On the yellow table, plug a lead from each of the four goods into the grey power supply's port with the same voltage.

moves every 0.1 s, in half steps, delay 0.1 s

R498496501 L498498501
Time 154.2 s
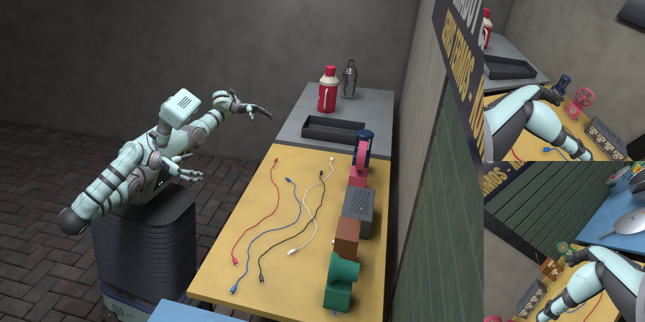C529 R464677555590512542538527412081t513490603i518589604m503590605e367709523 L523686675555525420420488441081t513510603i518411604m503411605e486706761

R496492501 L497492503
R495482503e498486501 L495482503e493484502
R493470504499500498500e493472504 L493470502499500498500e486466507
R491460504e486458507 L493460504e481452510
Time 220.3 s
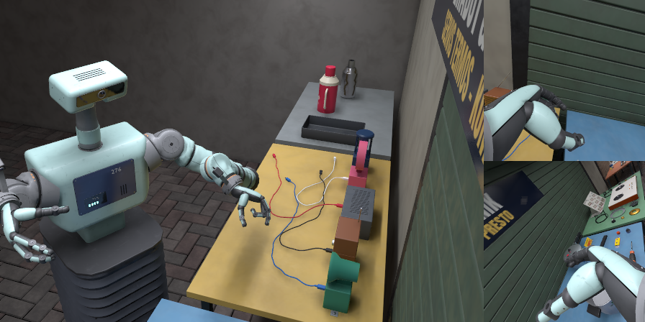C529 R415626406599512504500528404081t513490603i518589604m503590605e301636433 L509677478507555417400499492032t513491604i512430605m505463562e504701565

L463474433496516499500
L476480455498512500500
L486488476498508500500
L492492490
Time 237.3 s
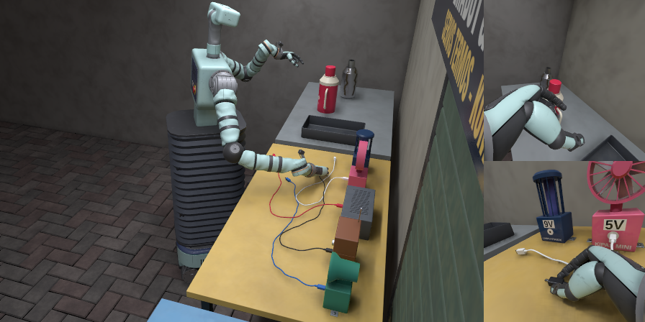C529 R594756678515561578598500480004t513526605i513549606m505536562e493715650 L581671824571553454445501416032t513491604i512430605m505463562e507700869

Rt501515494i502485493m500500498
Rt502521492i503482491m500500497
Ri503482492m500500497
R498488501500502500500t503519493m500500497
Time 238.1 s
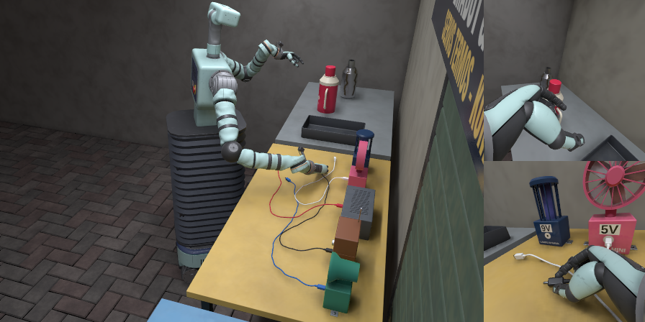C529 R594752677521561576596501473000t510529604i518547605m505536557e490712647 L581671824571553454445501416032t513491604i512430605m505463562e507700869

R479456451500546498500e449488489
R479462443500550498500t507518493i499481491m500501498e441540530
R481470437500552500500
R481476435500552500500
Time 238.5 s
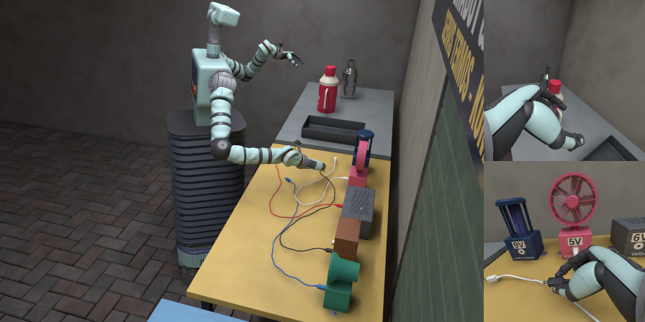C529 R591743666545561565582500442001t511529604i517547606m505537554e478710645 L581671824571553454445501416032t513491604i512430605m505463562e507700869

R482482433500552500500t507518493i502482492m500501499
R482490433500552500500
R482496433500554500500
R484500432500554502500t500518493
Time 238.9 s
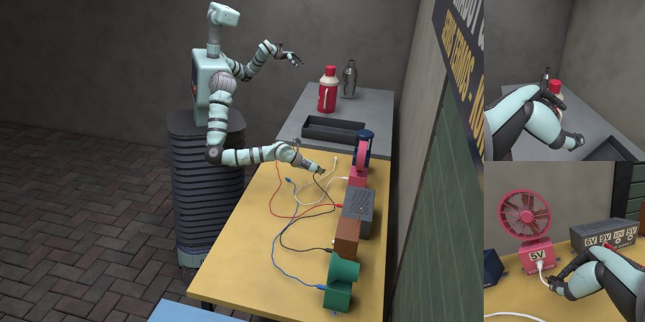C529 R588739650567561543554500416002t518528604i513547605m505538553e473723658 L581671824571553454445501416032t513491604i512430605m505463562e507700869

R486506433500552502500
R490512435500552502500t497518493
R492516436500554502500
R499520440500552502500e564522558
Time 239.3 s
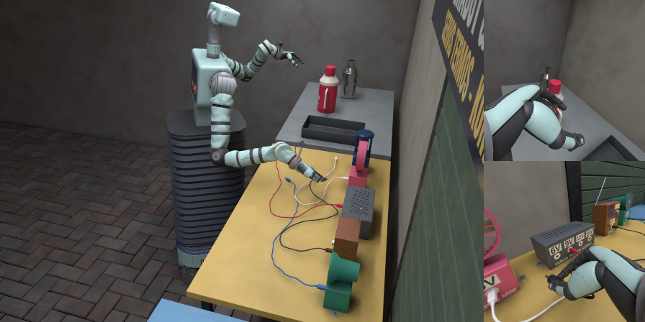C529 R586740634578561514517500401002t518528604i513548605m505538553e479732673 L581671824571553454445501416032t513491604i512430605m505463562e507700869

R508524446500550502500e574514548
R517524457500546502500e582506544
R526524470501540502500e580498535
R527520482502530500500t497518494e568494526
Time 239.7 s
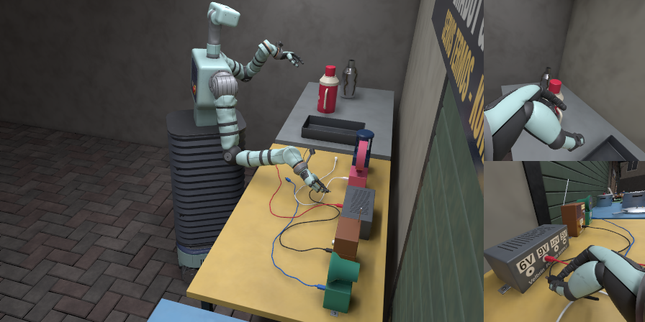C529 R587744620577561484480500402002t517528604i513548605m505538553e493735683 L581671824571553454445500416032t513491604i512430605m505463562e507700869

R522514493500518502500
R514508502500510502500
hold
hold
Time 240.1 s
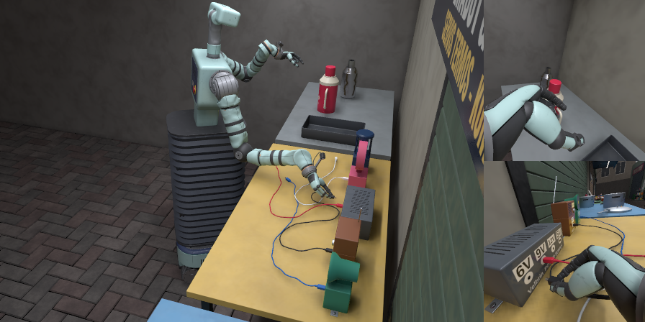C529 R592748617574562472465500406002t515528605i513548605m505538553e504734687 L581671824571553454445500416032t513491604i512430605m505463562e507700869

hold
R500498500
R509498496
R518496494500498500500
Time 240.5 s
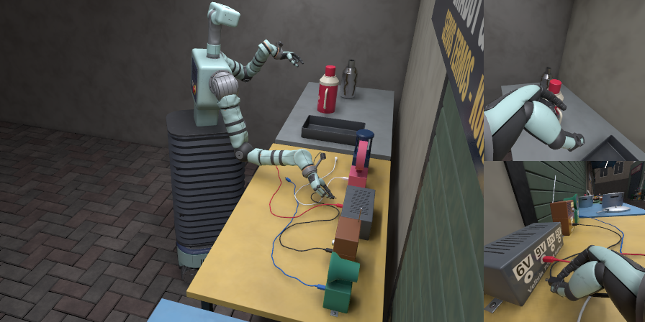C529 R592748617573562472465500406002t514528605i513548605m505538553e504734687 L581671824571553454445501416032t513491604i512430605m505463562e507700869

R524496494
R527498492500498498500
R520496493
R512496495
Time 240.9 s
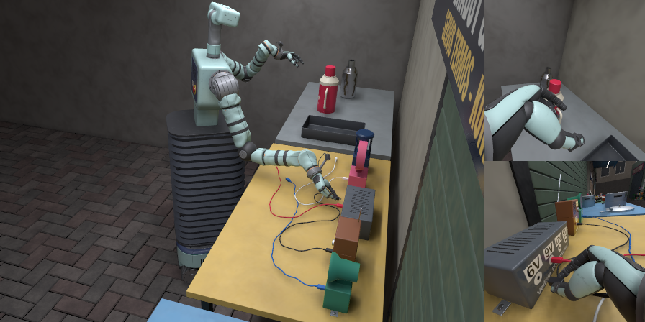C529 R598748615574562473466500406002t513528605i513548605m505538553e509732685 L581671824571553454445501416032t513491604i512430605m505463562e507700869

R509496496
R507496498
R507496498
R507496498
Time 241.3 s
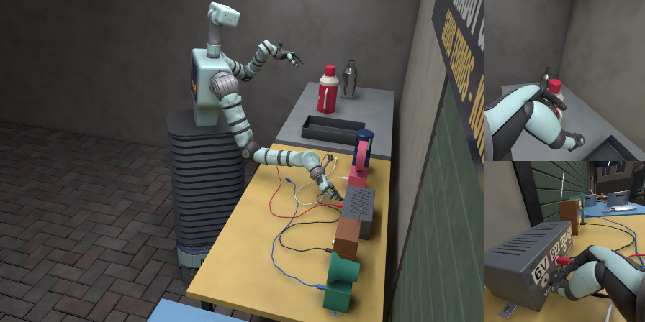C529 R600748614574562473466500406002t513528605i513548605m505538553e511731684 L581671824571553454445501416032t513491604i512430605m505463562e507700869

R508498500
R508500500
hold
hold
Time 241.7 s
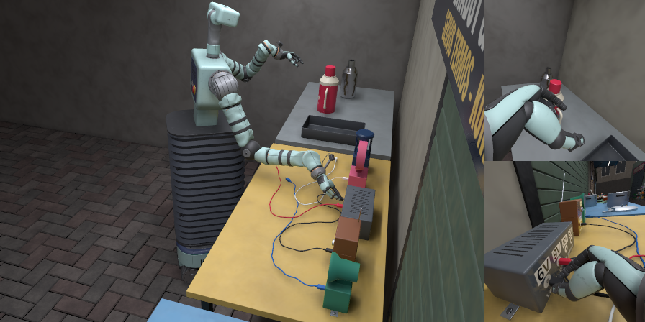C529 R601748614574562473466500406002t511528604i513548605m505538553e512730683 L580671824571553454445501416032t513491604i512430605m505463562e507700869

hold
R506500500t505527487i505474486
R510500501t507533482i507468480
R515500500t507534482i507467480
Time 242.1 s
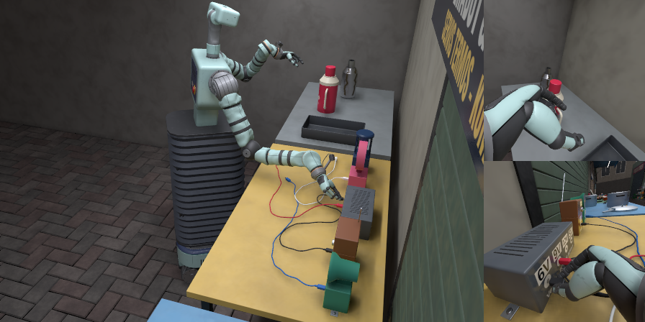C529 R602748614574562473466500406002t511528604i513548605m505538553e512730683 L580671824571553454445501416032t513491604i512430605m505463562e507700869

R516500500i507466479
R518500501
R518500503
R518500503
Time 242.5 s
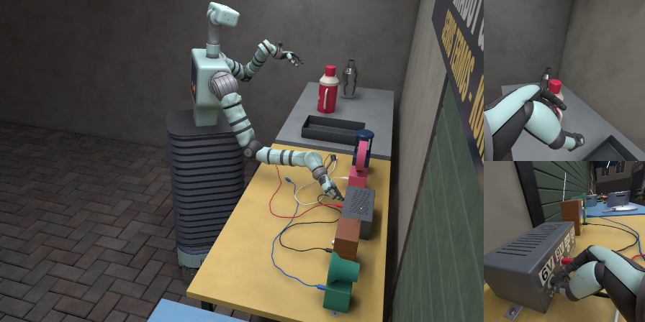C529 R603748614574562473465500406001t510530604i513548606m505538553e514729683 L580671824571553454445501416032t513491604i512430605m505463562e507700869

hold
hold
R508500500t507530484i507467480
R500500500t506527487i506470483
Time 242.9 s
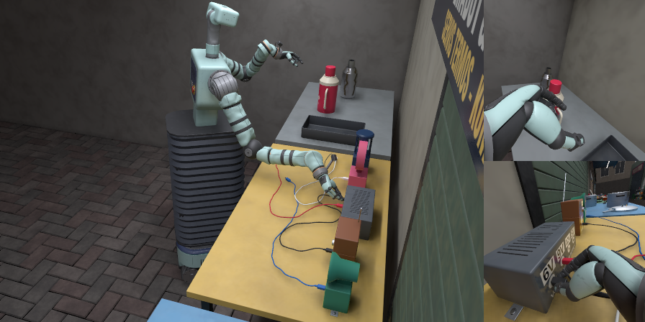C529 R603748614574562473465500406001t509530604i513549606m505538553e515729683 L580671824571553454445501416032t513491604i512430605m505463562e507700869

R498500501t506524489i506472486
R496498501t505522490i505474487
R496498501t505521491i505475488
Rt504520492i505477489
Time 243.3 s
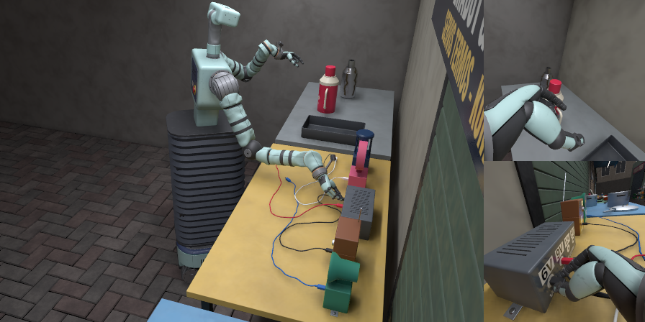C529 R603748614574562473466500406001t511530604i513549606m505538553e513730684 L581671824571553454445500416032t513491604i512430605m505463562e507700869

Ri504477490
Rt503519492i504478490
Rt502515495i503483494
R498496501t500505498i500494498
Rt500499500i499501500
R498494501t500499500i499501500
R496492501t500499500i500502500
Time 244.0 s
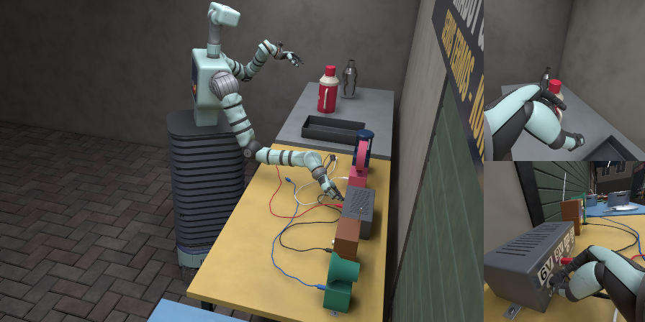C529 R603748614574561473466500406004t511528604i513550606m505538553e513730683 L581671824571553454445501416032t513491604i512430605m505463562e507700869

R491486504500498500500t500498500i500502500
R482478508500496500500t500495500i499506499m500500501e480506497
R465464522500488500500t501490500i499510499m500501503e459516500
R450454541500478500500t502486500i500514499m500499504e436522506
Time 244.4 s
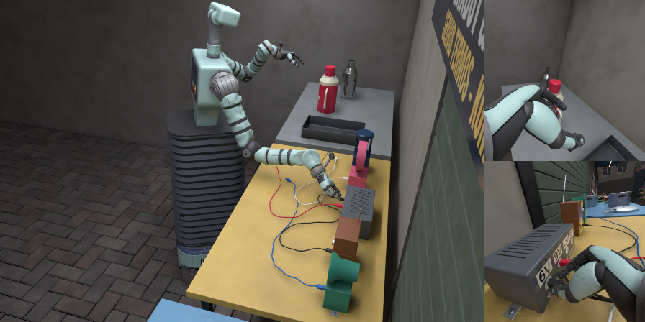C529 R601746615574562474467500405008t511525604i513553606m505538553e511731683 L581671824571553454445501416032t513491604i512430605m505463562e507700869

R442458564500466498500t501487500i500514500m500498507e416524505
R444470583500456498500i500509500m500500505e399520499
R450480590500452500500t500496500m500500505e397512490
R457488594500448500500m500500503e401500483
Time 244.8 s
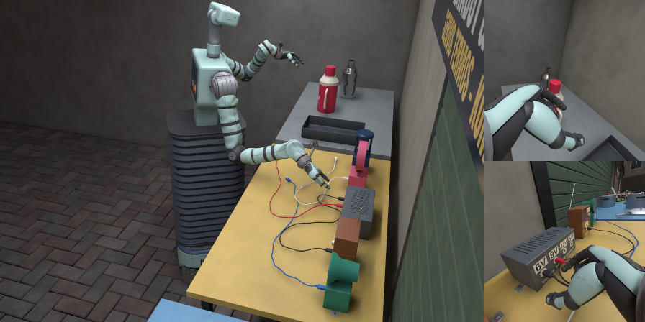C529 R589738629579561493491500400029t512511604i513569605m505537559e493736684 L581671824571553454445501416032t513491604i512430605m505463562e507700869

R469492595502448499500e413492476
R483494597502448499500e432486466
R498496598500446498500e455482459
R512496598502448499500e476480455
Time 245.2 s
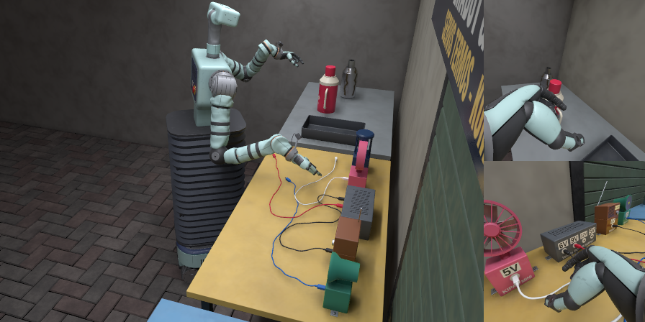C529 R583736651576561523528500404032t512509604i512570605m505537562e474735680 L581671824571553454445501416032t513491604i512430605m505463562e507700869

R527498598502448499500
R538500594502448499500
R549502589502448500500
R561506584500446500500
